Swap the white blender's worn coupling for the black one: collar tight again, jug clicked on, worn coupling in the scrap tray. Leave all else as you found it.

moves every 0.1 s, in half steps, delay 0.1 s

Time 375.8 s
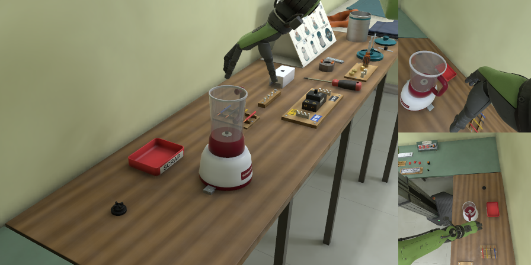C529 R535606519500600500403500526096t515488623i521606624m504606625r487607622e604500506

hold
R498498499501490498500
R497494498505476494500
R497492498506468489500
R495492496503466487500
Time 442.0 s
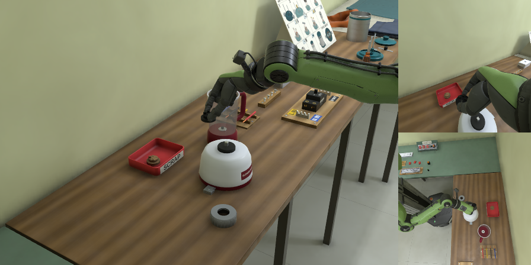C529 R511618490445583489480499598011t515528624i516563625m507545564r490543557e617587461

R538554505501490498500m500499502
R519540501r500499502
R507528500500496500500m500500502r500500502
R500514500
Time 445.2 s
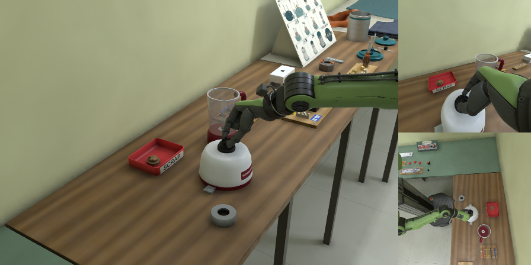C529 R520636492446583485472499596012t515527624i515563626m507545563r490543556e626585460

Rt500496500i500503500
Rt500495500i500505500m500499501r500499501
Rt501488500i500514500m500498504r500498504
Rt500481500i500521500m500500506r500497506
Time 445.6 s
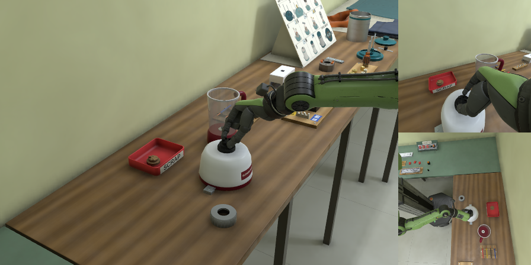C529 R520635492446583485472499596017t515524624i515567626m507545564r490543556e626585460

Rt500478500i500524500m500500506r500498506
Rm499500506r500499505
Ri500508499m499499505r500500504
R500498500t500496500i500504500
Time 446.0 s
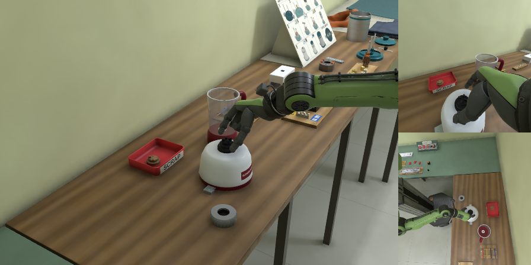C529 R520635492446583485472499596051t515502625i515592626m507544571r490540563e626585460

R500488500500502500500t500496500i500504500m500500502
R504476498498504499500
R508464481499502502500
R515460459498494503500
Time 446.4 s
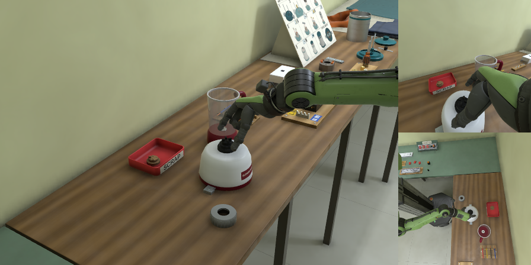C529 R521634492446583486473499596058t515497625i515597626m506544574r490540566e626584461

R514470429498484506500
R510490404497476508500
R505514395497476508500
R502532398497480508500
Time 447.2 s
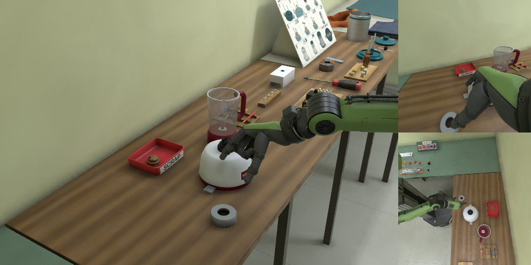C529 R523638459444578471453500588060t515496625i515597626m506544574r490540566e634590437

R502552477499498502500
R502532484
R501516491
hold
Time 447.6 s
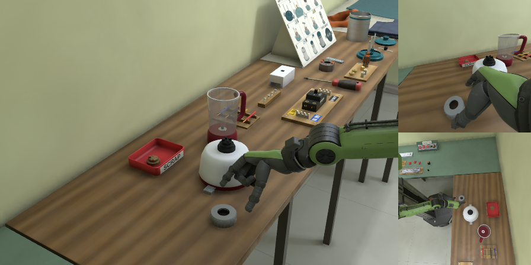C529 R524649453444577469451500587060t515496625i515597626m506544574r490540566e631592428

hold
hold
hold
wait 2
R492510494t500504500i500496500
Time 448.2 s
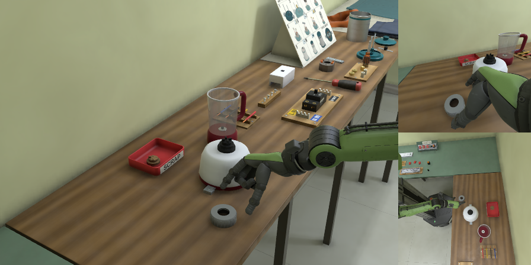C529 R524650453444577469451500587060t515496625i515597626m506544574r490540566e631592428

R483520490
R473530486t500504500
R468536482500498500500t500504500i500497500
R475532487t500504500i500497500
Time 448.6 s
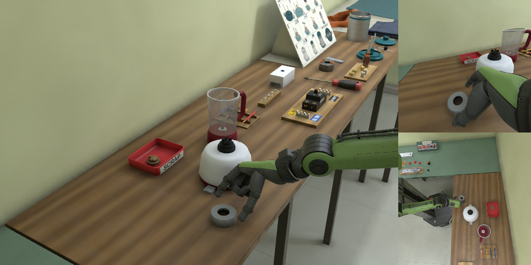C529 R520654451444577469451500587054t515500625i515593626m506544574r490540566e627594425

R487524493t500504500i500497500
R497512498t500504500i500497500
Rt500504500i500497500
R500500500i500497500
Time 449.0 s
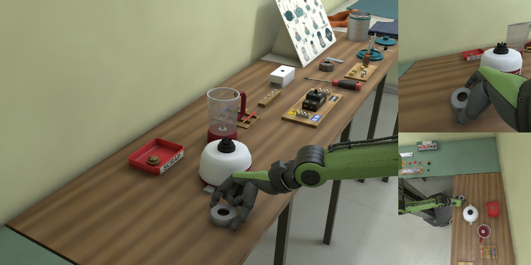C529 R517659449444577468451500587047t515505625i515589626m506544574r490540566e622596423

Rt500503500i500497500
Rt500503500i500497500
Rt500503500i500497500
Rt500503500i500497500
Rt500503500i500497500
Rt500503500i500496500
Rt500503500
Rt500499500i500500499
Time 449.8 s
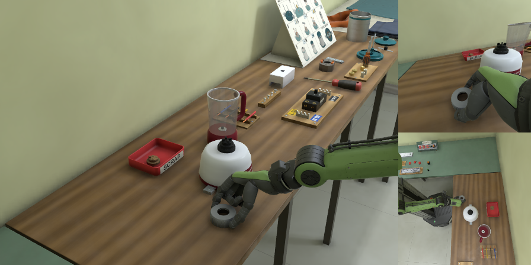C529 R517659449444577468451500587037t515511625i515583626m506544574r490540566e622596423

Rt500506499i500494499m500500499r500500499
Rt501514499i501486499m500500497r500500497
Rt501519498i501482498
Rm500500497r500500497
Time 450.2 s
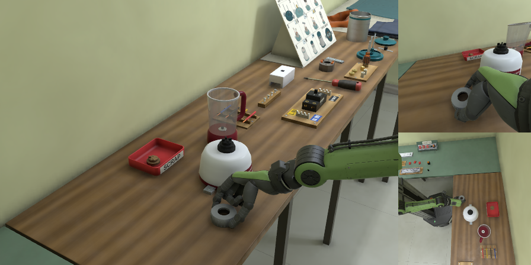C529 R517659449444577468451500587035t515512624i515581625m506544572r490540564e622596423

Rt501520497i502480497m500500497r500500497
Rm500500497
Rm500500497r500500497
Rm500500497r500501497
R500498500
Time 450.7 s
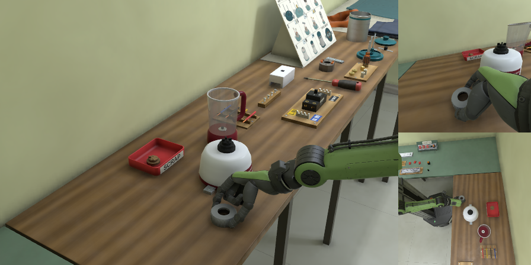C529 R517659449444577468451500587034t515513624i516581625m506544568r490540560e622596423

R500488500m500500497r500501498
R500474503
R503452507m500500497r500501498
R502432514500502500500
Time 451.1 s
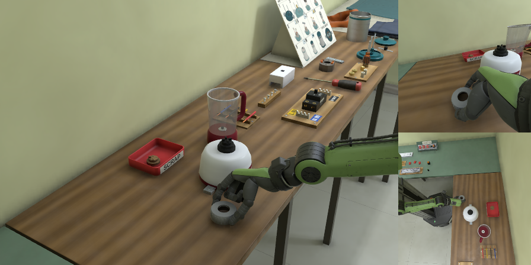C529 R517657449444577468451500587034t515513624i516581625m506544565r490541558e623596423

R500416527500504500500
R503412540500506500500i501480497m500501499r499501499
R504414552500508500500
R506424566500510500500
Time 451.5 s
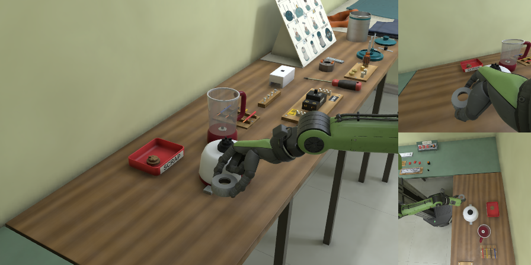C529 R518640455443577470453500588034t515513624i516581625m506544563r490542556e628593430

R506448584500512500500
R506472594500514500500
R506488598500516500500
R505496595500516500500
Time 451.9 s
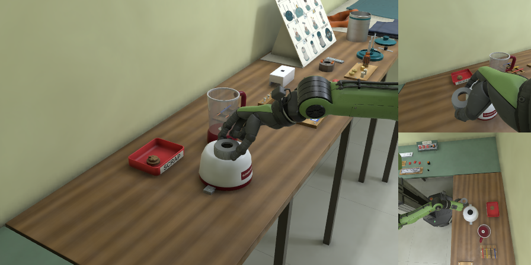C529 R519628471441577475461500592035t515513624i515581625m506545563r489543555e631587450

R504502580500514500500
R501504563500510500500
R501508540502506501500
R499512522
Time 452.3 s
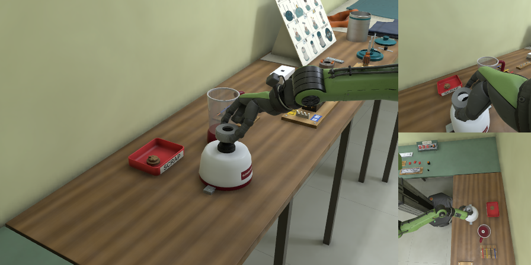C529 R521628489439577481470500595035t515513624i515581625m506545563r489543555e630581463

R499510509
hold
hold
hold
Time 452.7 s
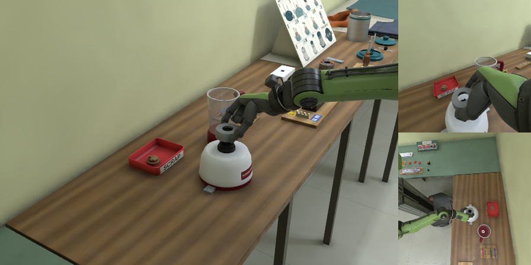C529 R521630492438576482471499596035t515513624i515581625m506545563r489543555e630581464

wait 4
R500502497
R499506494
R500510497500500500500
R500510497
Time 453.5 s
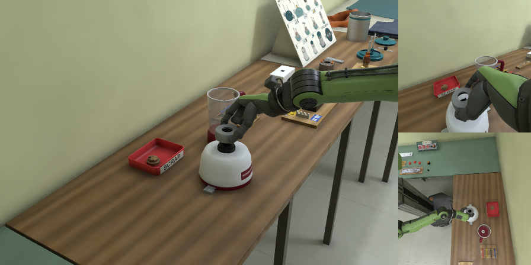C529 R520631491438577482471500596035t515513624i515581625m506545563r489543555e629581463

R501510498
R500510500
R500510500500498500500
R500510500
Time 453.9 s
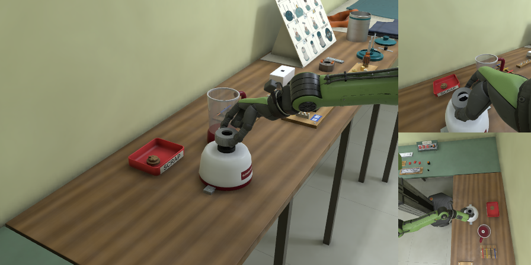C529 R520633491438577481471500596035t515513624i515581625m506545563r489543555e629582462

R500510500
R500510500
R500510500
R500510500
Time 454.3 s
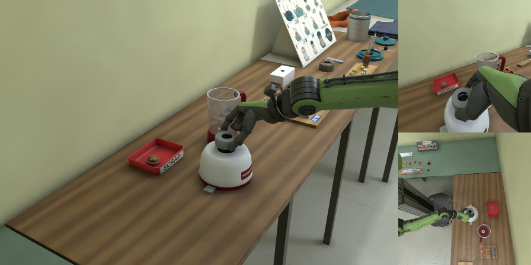C529 R520636491438576481470500595035t515513624i515581625m506545563r489543555e628583461

R498508499
R498508499
R501506498
R501504498
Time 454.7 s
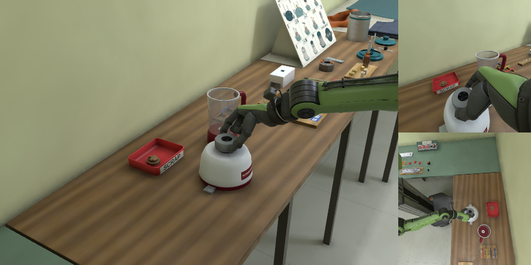C529 R520637491438576481470500595034t515513624i515581625m506545563r489543555e628584460

hold
hold
R500504500502502494500t500514498i502485498
R499502502503504485500t500505500i501495500
R497500500507504473500t500499500i500501500
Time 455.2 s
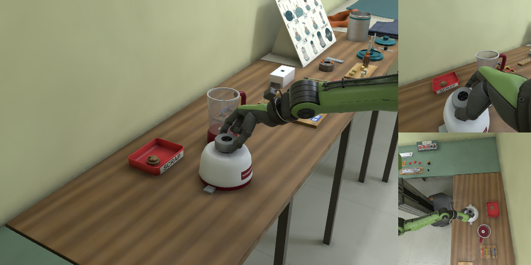C529 R520637491439577481470500595035t516513624i515581625m506545563r489543555e627584459

R494498498510502463500t500499500i499503500
R492498497513496455500t500498500i499504500
R491496499515488452500t499496500i499504500
R491494499516478455500t499491500i500507500m500499505r500498504
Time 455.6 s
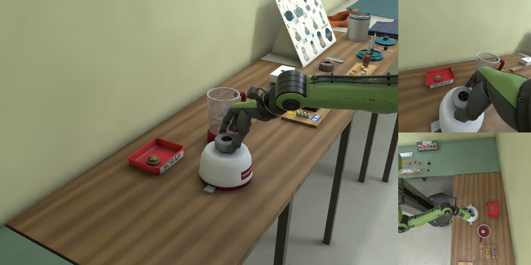C529 R520638491460591488471500596038t516511624i515584625m506545563r489543555e620588457

R492496497514472463500t499493500m500499506r501499505
R494498498512474474500m500500506r500500507
R498498499508478481500t500499500i500501500m500500506r500499506
R504498498505486489500m500500506r500499505
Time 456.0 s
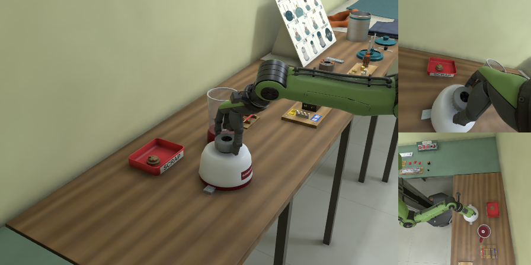C529 R520637491488599494455500589049t515503624i515590625m506544568r490542560e610592456

R511500495502494494500
R516500495501498498500r501499502
R519500491
R520500490
